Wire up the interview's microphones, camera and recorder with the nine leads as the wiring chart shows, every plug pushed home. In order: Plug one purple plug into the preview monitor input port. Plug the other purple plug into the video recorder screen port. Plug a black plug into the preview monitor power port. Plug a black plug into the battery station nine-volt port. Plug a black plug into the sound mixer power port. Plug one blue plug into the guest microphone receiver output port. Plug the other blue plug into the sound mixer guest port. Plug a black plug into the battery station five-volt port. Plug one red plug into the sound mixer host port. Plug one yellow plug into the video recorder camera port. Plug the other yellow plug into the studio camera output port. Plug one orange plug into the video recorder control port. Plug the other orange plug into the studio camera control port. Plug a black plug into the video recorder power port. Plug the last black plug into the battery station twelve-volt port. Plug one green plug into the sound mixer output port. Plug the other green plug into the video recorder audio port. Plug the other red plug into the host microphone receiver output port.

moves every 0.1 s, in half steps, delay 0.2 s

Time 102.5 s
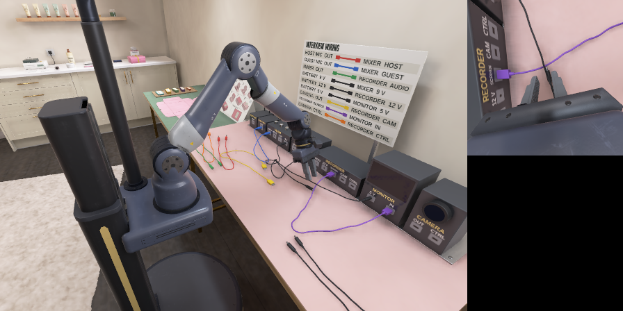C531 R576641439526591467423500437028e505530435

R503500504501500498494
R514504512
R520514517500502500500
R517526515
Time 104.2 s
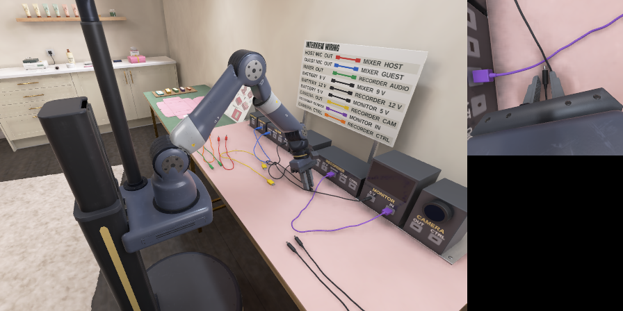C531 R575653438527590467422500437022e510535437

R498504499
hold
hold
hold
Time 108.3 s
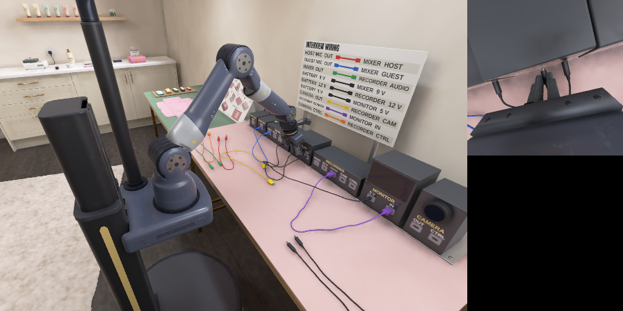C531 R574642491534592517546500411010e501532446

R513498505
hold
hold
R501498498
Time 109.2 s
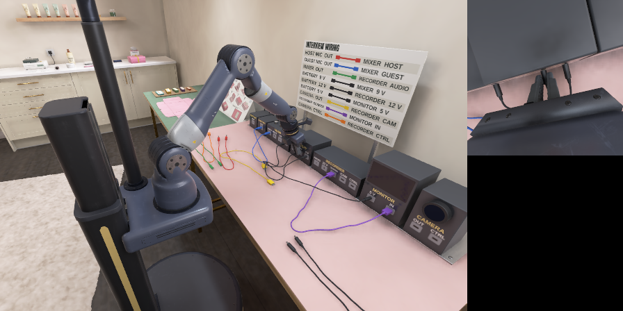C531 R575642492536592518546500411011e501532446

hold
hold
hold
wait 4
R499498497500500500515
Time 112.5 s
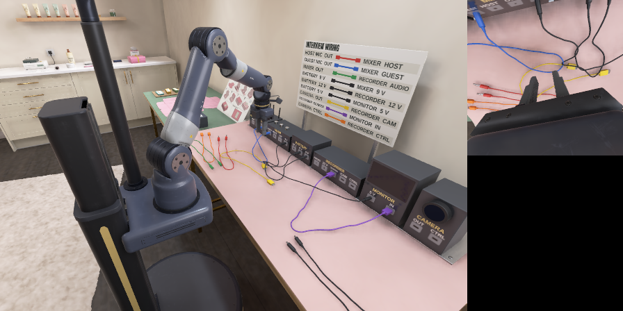C531 R532622501504600502553500415035e481520446

R505512482503552490500
R505514482503558490500
R503514481501558489500
R504514479499558488500
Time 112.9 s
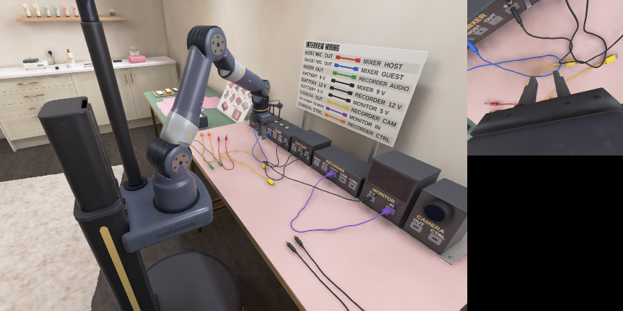C531 R533625498511599502520500402035e479519445

R504514479499558488500
R504514479499558488500
R505514478497558489500
R503514477494558490500
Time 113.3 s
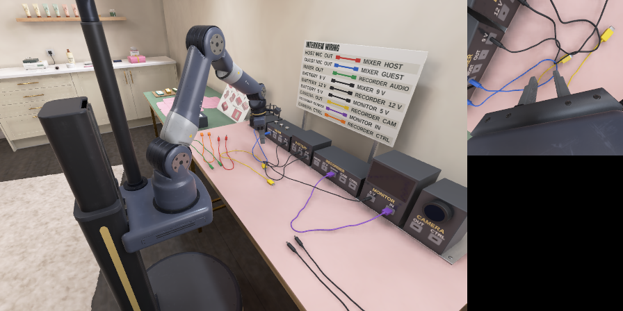C531 R534629494520598495476500403035e479519447

R502516479494558490500
R500516478494558490500
R501514476493558492500
R501514476492558494500
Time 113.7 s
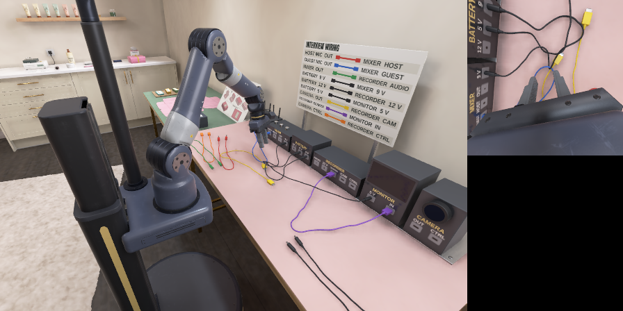C531 R534632489522596482437500422035e481522451

R499514475490560493500
R498514477489558495500
R497514479490552497500
R498516477490544497500
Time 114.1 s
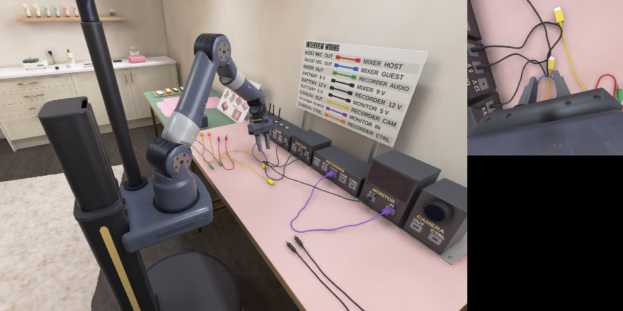C531 R534635485516593467410500457035e485527455

R499518475495528497500
R500520478498514499500
R501512485
R499504493
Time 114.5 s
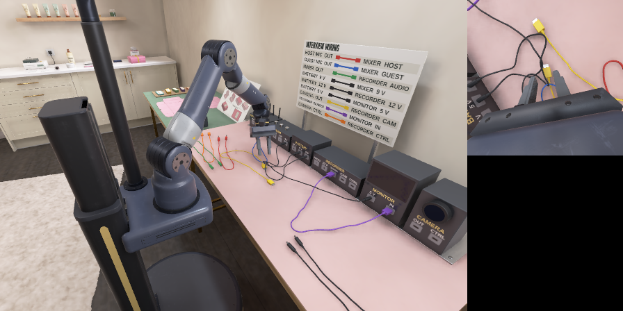C531 R534639480507591459401500483035e489530457

hold
hold
R484502496500500500497
R470508493
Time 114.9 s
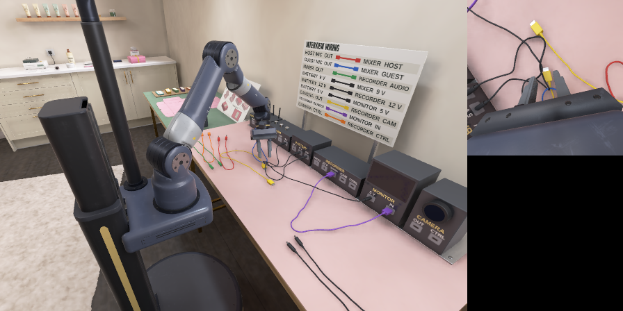C531 R534641479507591458401500484035e489530457

R471518494500502500500
R482528495
R495534497
R507534499
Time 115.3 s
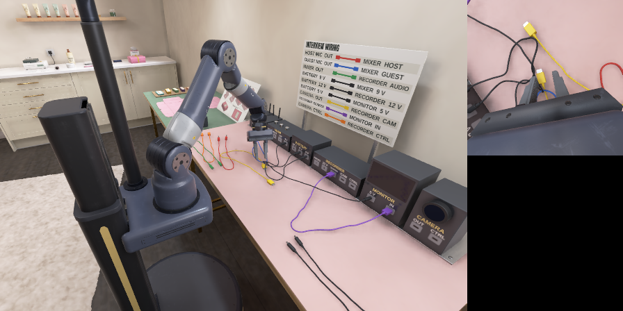C531 R530644478506591458401500485032e488531458

R520524501
R526516502
R520514501
R507514499
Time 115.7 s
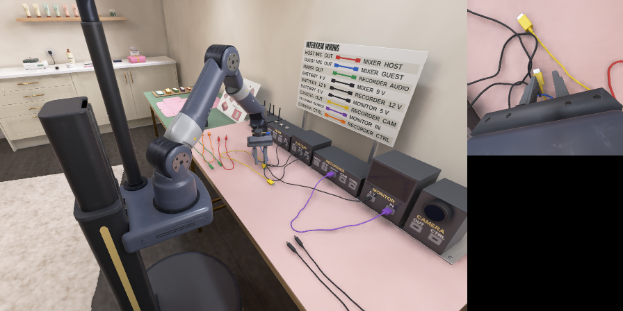C531 R532650479506591458401500485031e492535461

R501510498
R499508497
hold
hold
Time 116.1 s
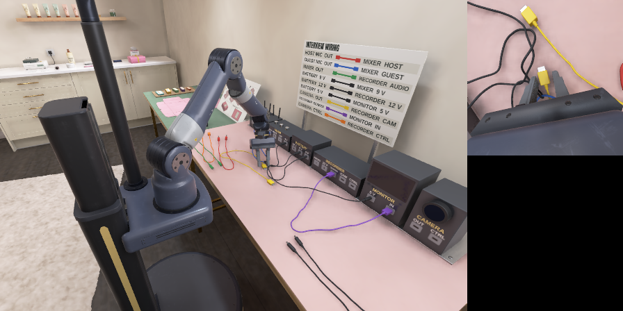C531 R534653479506591458401500485032e493537462

hold
R499498497500500500468
hold
hold
hold
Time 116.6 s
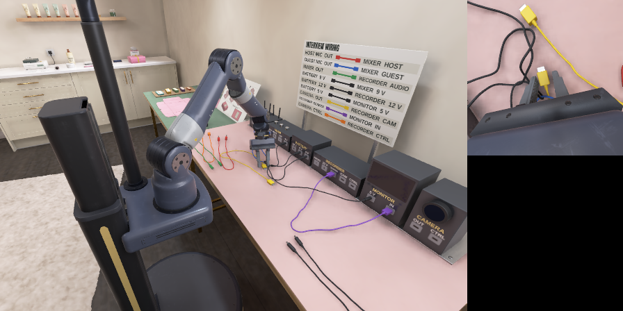C531 R534653479506591458401500485022e493537462

hold
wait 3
R491494487500494500500
R482490473500488500500
R477484466500482500500
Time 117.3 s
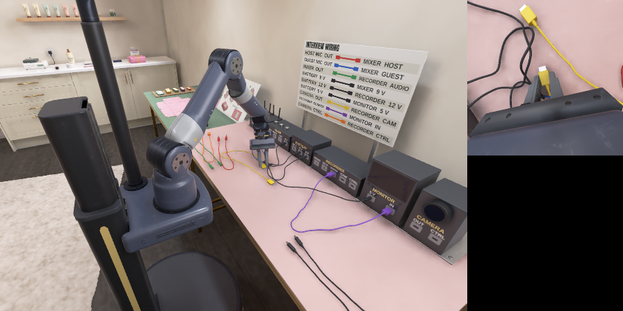C531 R534653478506591458401500484019e492536461

R477480461500476500500
R479478458500474500500
R482478460500476500500
R486480466500480500500
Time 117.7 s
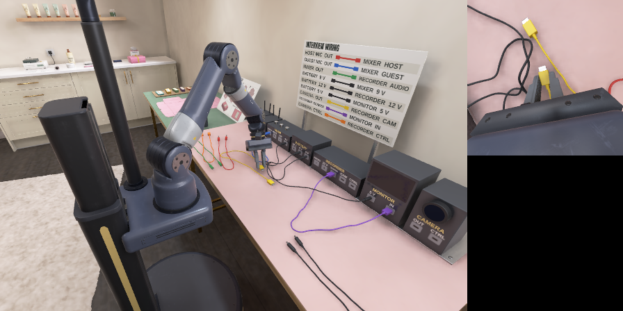C531 R529650471513591460405500469019e487528456

R488484471500486500500
R493490483
hold
hold
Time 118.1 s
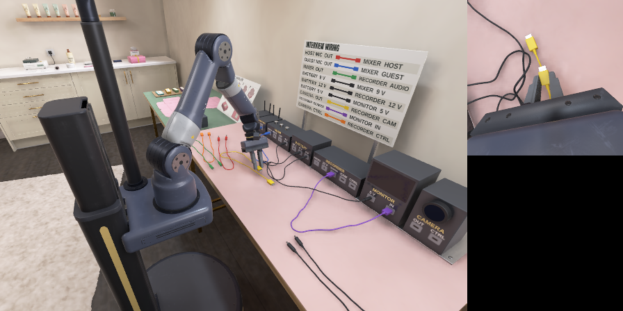C531 R526646465518591462410500457019e484524451

hold
R504478509502498501500
R512456524502494501500
R519438546504480502500
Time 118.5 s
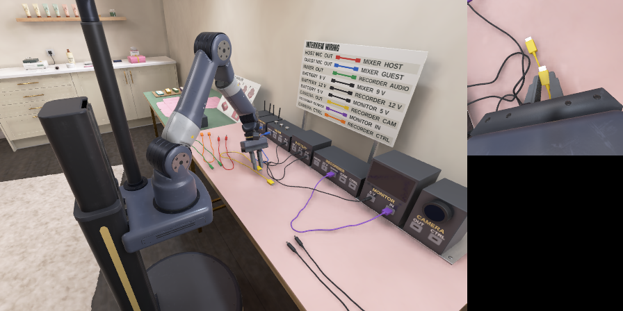C531 R526646465518591461410500457019e483523450

R522430563507464504500
R520432575509450505500
R515442582508442506500
R509454588507436508500
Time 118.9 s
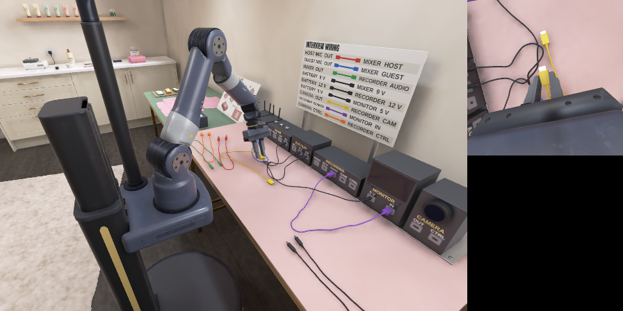C531 R530632476523592469419500441019e478519447

R505464590507436508500
R500470592505438507500
R497474595505438507500
R489478596504436506500
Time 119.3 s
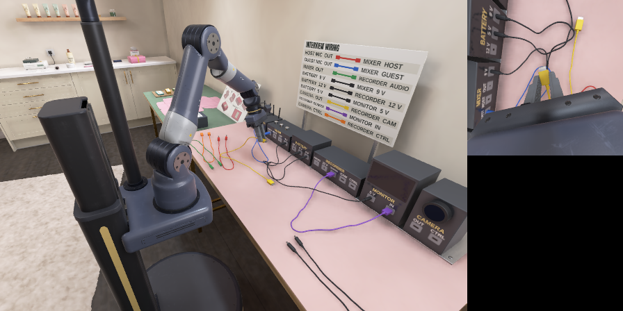C531 R532623495528595486455500411019e475519449

R485482596502436505500
R478488596500436504500
R472494594501436503500
R469500592503436499500
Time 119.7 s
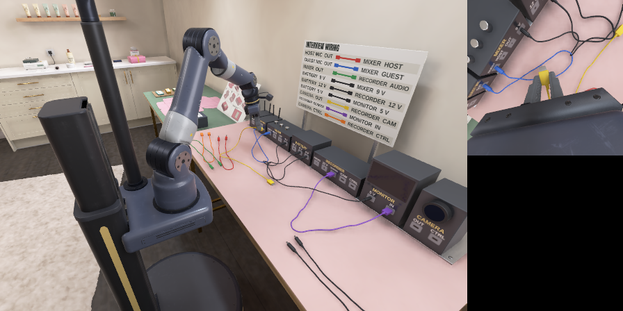C531 R530619517527596500501499400019e475523455

R467504591504436497500
R463510589505438496500
R461518590505436494500
R461524586505436494500
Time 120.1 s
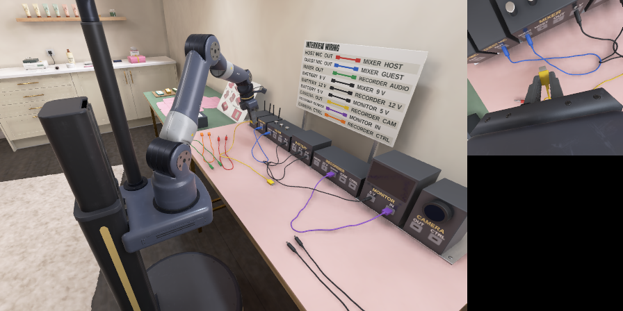C531 R523619538524596513548500412019e474528463

R457528584508436493500
R456532581510438494500
R458538577512438495500
R459552576511438497500
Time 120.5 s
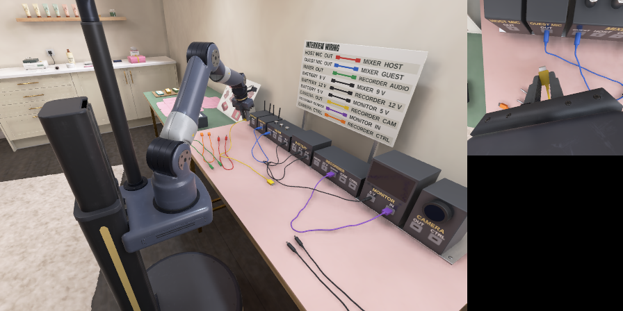C531 R514625557519594527583500444019e473535472

R461562572511442497500
R465574563510456498500
R475578548507476499500
R485568528504490500500
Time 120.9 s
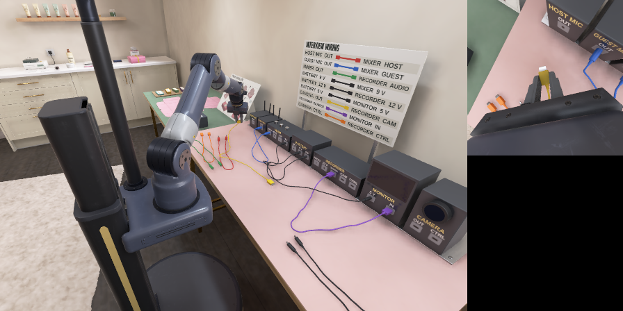C531 R506637574507592539599499485019e475547482

R493552510
R498530499
R499516497
R499506497
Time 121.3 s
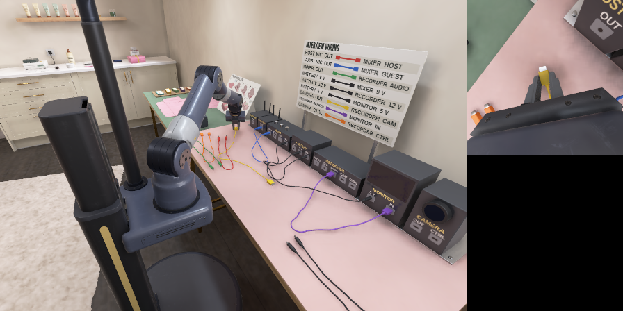C531 R503651579503591542600500492019e476555487

R500504496
hold
hold
hold
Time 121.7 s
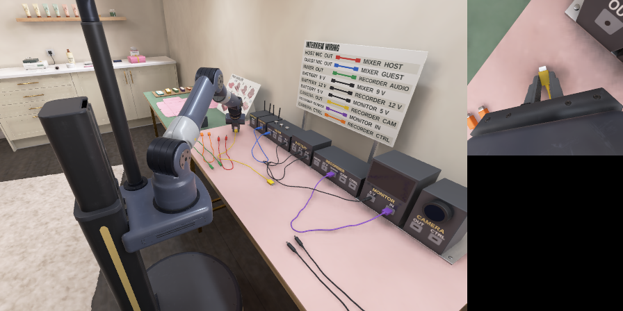C531 R503653579504591542600500492019e476556487

R499498497500500500515
R498498499500500500513
hold
hold
R497492496
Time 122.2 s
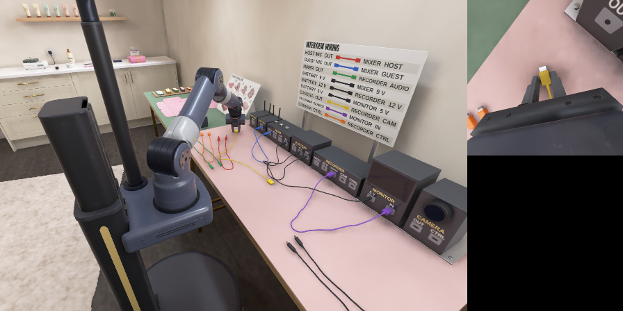C531 R503653579503591542600500492032e476556487

R493482492
R486468488
R480452483
R473436473
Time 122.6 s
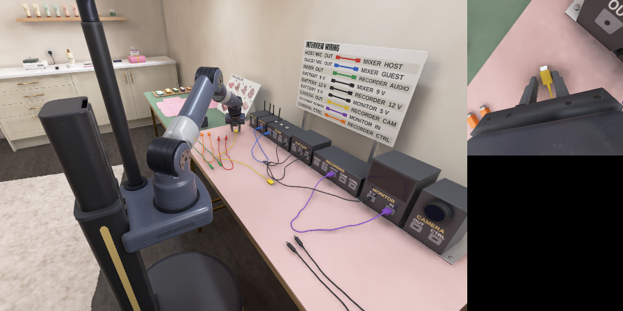C531 R502651579503591542600500492032e475553486

R469422459500498500500
R467430442500496500500
R466456426500494500500
R468490421500494500500
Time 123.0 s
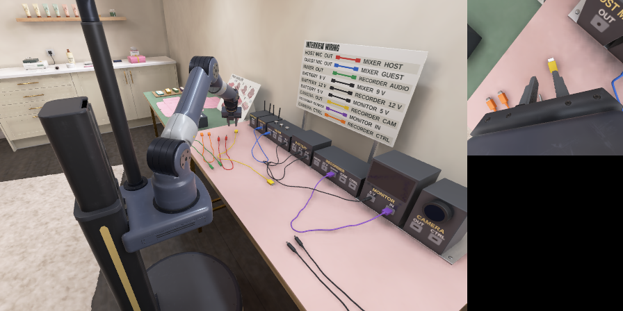C531 R496637572503590542600500493032e470539477

R473526430499494502500
R478540446
R484534461
R491520473
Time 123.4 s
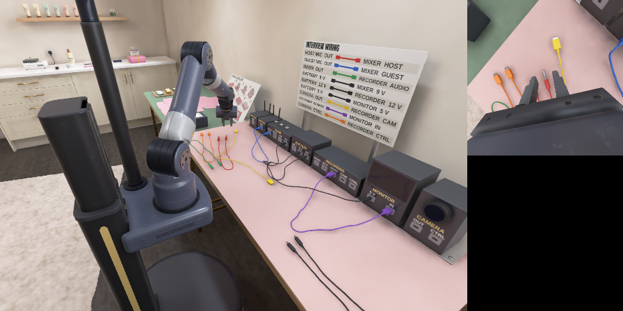C531 R489637557501591542600500497032e468531470

R497508487
hold
hold
R500518500
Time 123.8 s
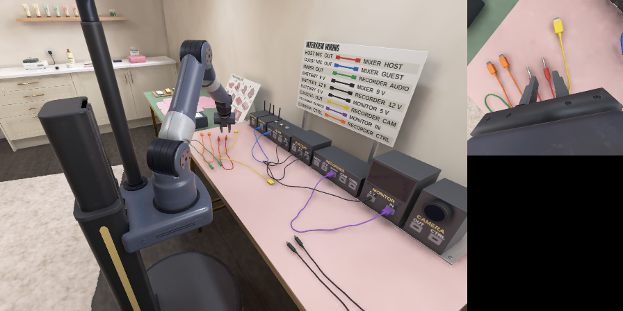C531 R488641552501591542600500497032e468530469

R501538503501498498500
R501546503
R500540500500500500500
R501528498
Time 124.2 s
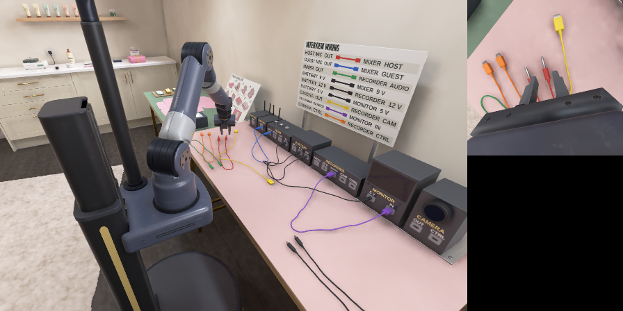C531 R488647553501591542600500498032e469534473

R501518498
R501508498
R499506497
hold
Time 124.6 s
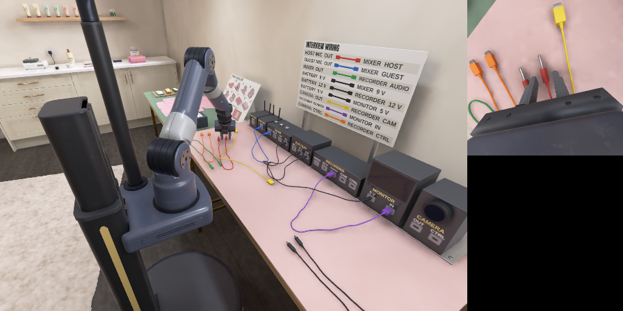C531 R488653553501591542600500498032e469537475

hold
hold
R499498497500500500468
hold
hold
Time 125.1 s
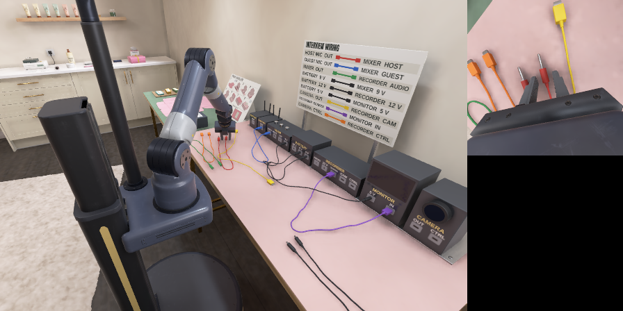C531 R488653553501591542600500498031e469537476

hold
hold
hold
hold
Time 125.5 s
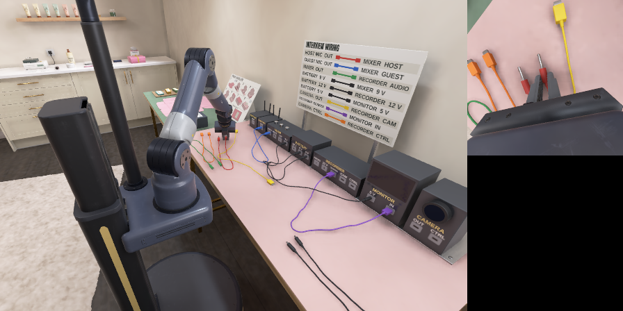C531 R488653553501591542600500498012e469537476

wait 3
R505476496
R510454489500502500500
R525434477495512502500
R538428465487524503500
R552426450483538503500
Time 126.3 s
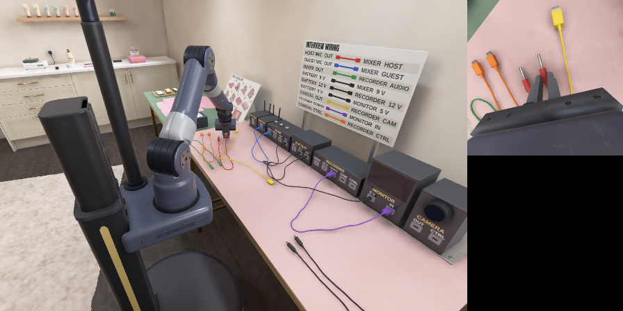C531 R489647552501591542600500496012e469532471

R560436439478550504500
R570450428481558506500
R578466421487560504500
R582484418496560500500
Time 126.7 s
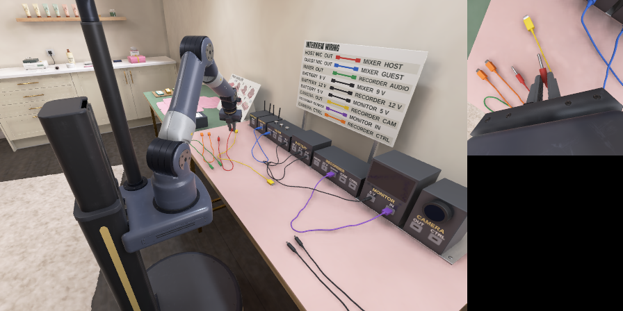C531 R501633541509596528594501466012e470525461

R583500426505560496500
R585522456510560489500
R585540492512556486500
R579550520509542487500
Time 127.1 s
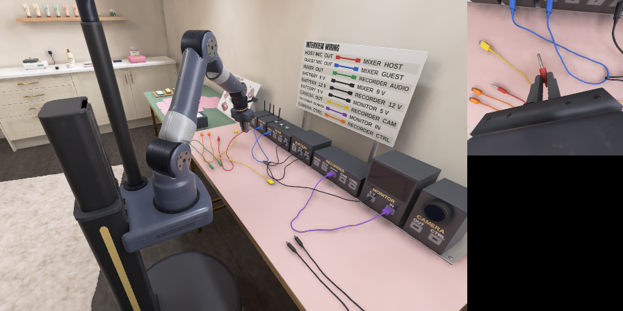C531 R519631525521596521569501428012e475523456

R574548531506528488500
R557538529504514493500
R539526520
R520512510
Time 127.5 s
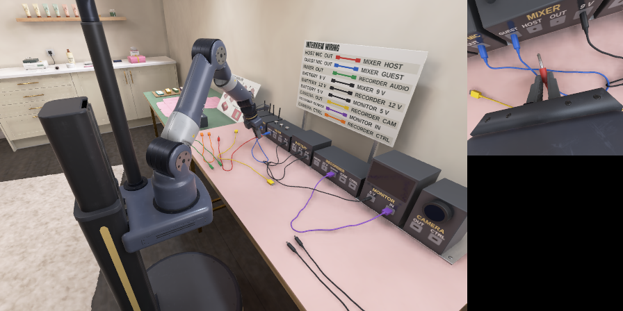C531 R536641529535592518547500412012e482533465

hold
R498500499501500498500
hold
hold
